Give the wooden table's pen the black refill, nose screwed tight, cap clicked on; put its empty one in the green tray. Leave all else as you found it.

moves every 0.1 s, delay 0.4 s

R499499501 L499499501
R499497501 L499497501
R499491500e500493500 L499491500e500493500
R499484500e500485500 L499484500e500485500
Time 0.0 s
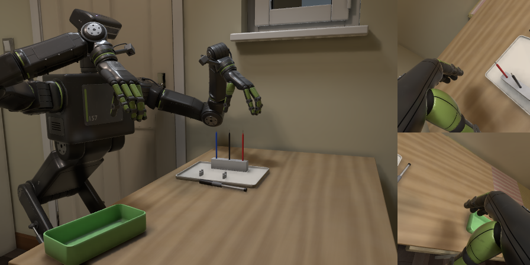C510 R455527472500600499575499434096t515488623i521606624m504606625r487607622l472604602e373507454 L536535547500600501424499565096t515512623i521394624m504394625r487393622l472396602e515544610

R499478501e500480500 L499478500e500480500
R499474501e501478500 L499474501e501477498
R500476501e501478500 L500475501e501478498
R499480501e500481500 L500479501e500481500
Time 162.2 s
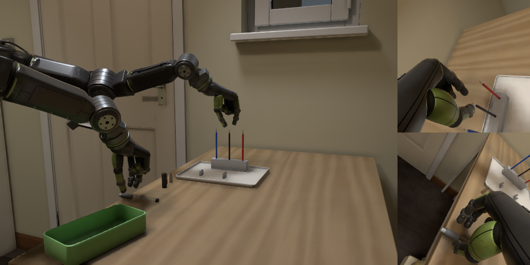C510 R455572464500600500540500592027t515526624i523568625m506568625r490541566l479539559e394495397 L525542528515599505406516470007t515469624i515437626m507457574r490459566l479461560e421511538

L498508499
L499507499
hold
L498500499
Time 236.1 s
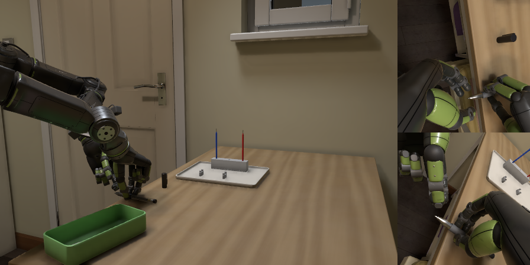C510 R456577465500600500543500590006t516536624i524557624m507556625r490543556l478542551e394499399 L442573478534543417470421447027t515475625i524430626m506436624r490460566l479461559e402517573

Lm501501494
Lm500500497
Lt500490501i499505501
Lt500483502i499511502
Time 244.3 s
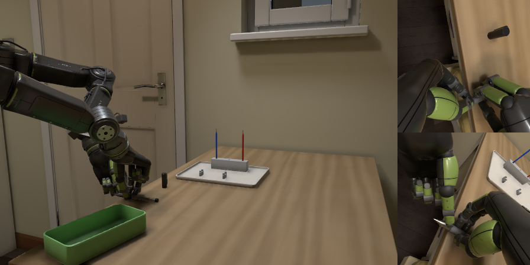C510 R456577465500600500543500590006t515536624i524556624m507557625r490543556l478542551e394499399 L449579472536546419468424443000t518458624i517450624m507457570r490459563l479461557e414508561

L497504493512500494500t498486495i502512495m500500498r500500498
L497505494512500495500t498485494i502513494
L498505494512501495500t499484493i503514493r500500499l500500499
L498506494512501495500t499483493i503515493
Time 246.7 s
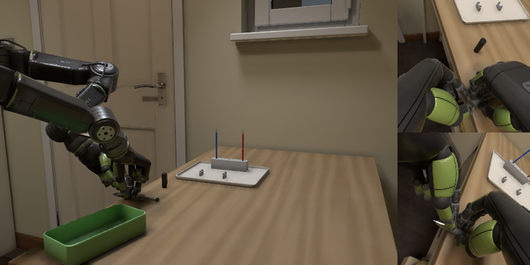C510 R456577465500600501543499590006t514535624i524556624m507557625r490543556l478542551e394499399 L449576472546563437457454422010t516470624i515435625m507456572r490460565l479462558e420505548

L501502502488501506500i499499500
L500501501494501503500
hold
Li499497500
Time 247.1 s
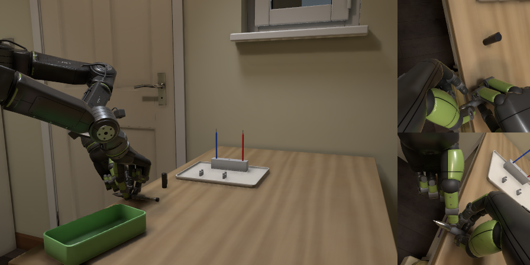C510 R456577465500600500543500590006t514535624i524556624m507557625r490543556l478542551e394499399 L450577474537548421468427440012t515472624i516435625m507456574r490460566l479461559e415505560

hold
L500500499500499500500i500499500
L499501498499497501500t500495499i501505499m500500499r500500499l500500499
L498501497497494501500t501488497i502513497m500500497r500500497l500500498
L497501496496490502500t502481494i503519494l501500497
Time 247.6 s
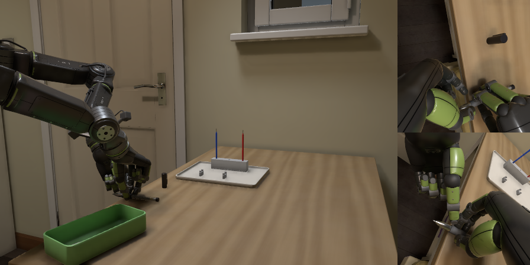C510 R456577465500600500543500590006t514535624i524556624m507557625r490543556l478542551e394499399 L450577474534543417470421447012t515472624i515435625m507456574r490460566l478461560e413505564

L495502495496488502500t501486496i502513496m500500497r500500497
L495503494497492501500t499507503i499492503m499500502r500500503l500500502
L497503494t499507503i499492503m499500502r500500502l500500502
L499502496500499500500t499509503i498491503r500500502
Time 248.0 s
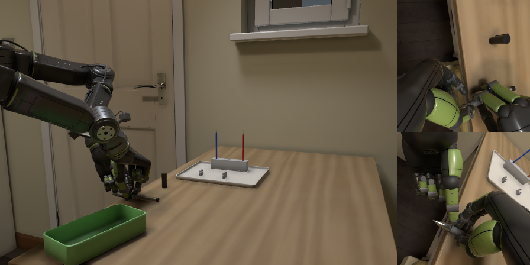C510 R456577465500600500543500590006t514535624i524556624m507557625r490543556l478542551e394499399 L450578474539541418475419447001t516465622i516443623m507456572r490460564l478461558e413507563

Lm500500501r500500501l500500501
hold
Lt500501500
Lt500494500i501504500
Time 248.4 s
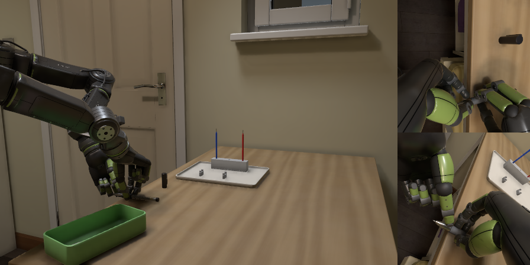C510 R456577465500600500543500590006t514535624i524556624m507557625r490543556l478542551e394499399 L448579472546539421481417448001t516465623i516442624m506456573r490460565l478461559e413510561

hold
Li501504500
Lt500495500i500504500
Lt499500500i500504500
Lt500501500i500504500
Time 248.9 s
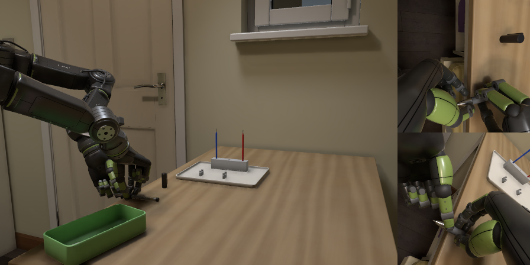C510 R456577465500600500543500590006t514535624i524556624m507557625r490543556l478542551e394499399 L448579471547540421482417447006t515468624i516439625m506456574r490460566l478461560e413511561

Li501505500
Lt501487496i501509496m500500499r500500499l501500499
Lt502480493i503516492m500500497r500500497l501500497
Lt501484495i502512494
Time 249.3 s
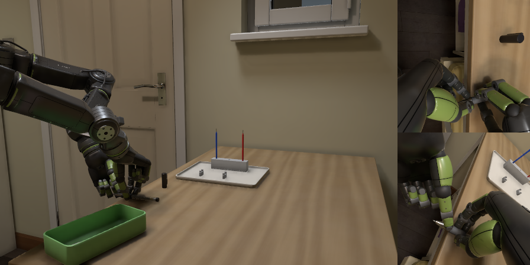C510 R456577465500600500543500590006t514535624i524556624m507557625r490543556l478542551e394499399 L448579471547540421481417448000t515463625i516444626m506456574r490460566l478461560e413510561

Lt500490497i502508497m500500497r500500497
Lt500489496i502509496m500500497r500500497l500500498
L499501497t500488495i502510495m500500497l500500498
L499502496t500487495i501511495m500500497r500499498l500499498
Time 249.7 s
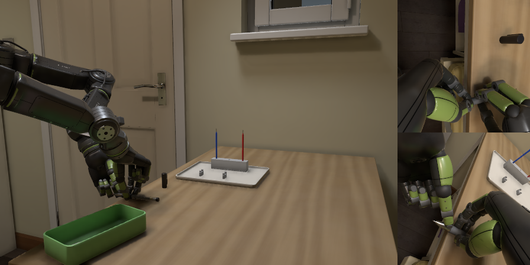C510 R456577465500600500543500590006t514535624i524556624m507557625r490543556l478542551e394499399 L448579472547540421481417447000t517458623i517450624m506456572r490460564l479461558e413510561

L499503494t500486494i501512495
L498504493t500485493i502513494
Lt501484493i503514494r500499499
Lt500482492i502514493
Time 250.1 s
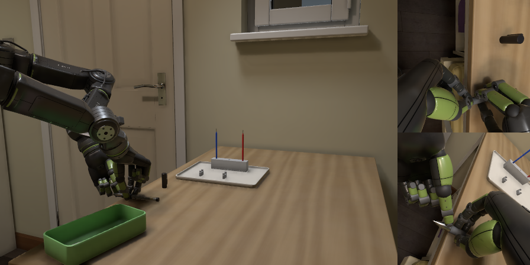C510 R456577465500600500543500590006t514535624i524556624m507557625r490543556l478542551e394499399 L448579472547539421481417447000t517457623i518450624m506456568r490460561l479461555e413511561

Lt500481491i502515492
hold
Lt500479490i502517491m500500499l500500499
L498503493505501499500t501477490i504518491r500499499
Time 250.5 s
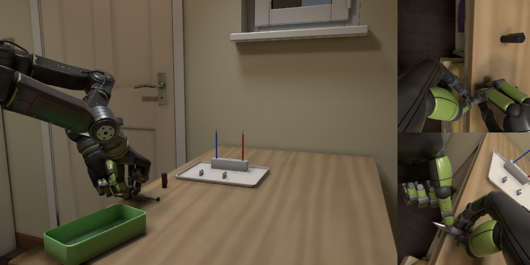C510 R455577465500600500543500590006t513535624i524555624m507558625r490543556l478542551e394499399 L448579471548539421481417447000t517458624i517451624m506456567r490459560l479460554e413511560

L497503491510501497500t501476489i504519490
L498503491512501497500
L498503492512500497500t501474487i504520488m500500499r500500499l500499499
L498504493512500497500t501473487i505521488
